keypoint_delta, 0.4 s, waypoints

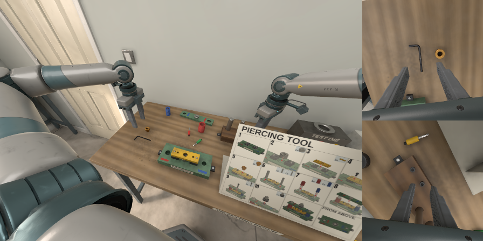R 381 451 413, 0 100 0, -86 0 -52, 32. L -224 428 476, 0 100 0, 32 0 95, 60. Base. Head 31 41. Camera 1418, 0 66 75, 100 0 0

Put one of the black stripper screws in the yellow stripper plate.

R499551502 L500500500 B500500500
